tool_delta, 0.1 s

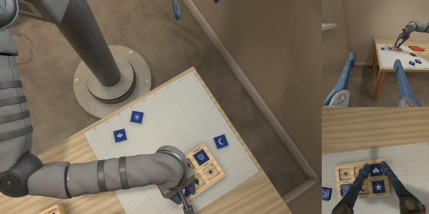R 66 833 -91, 23 91 -35, -83 0 -55, 38. L 109 703 494, 41 20 -89, -91 3 -41, 124. Camera 868, -1 97 23, 100 1 0

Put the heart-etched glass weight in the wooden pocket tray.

R498500503500500500515 L500500500
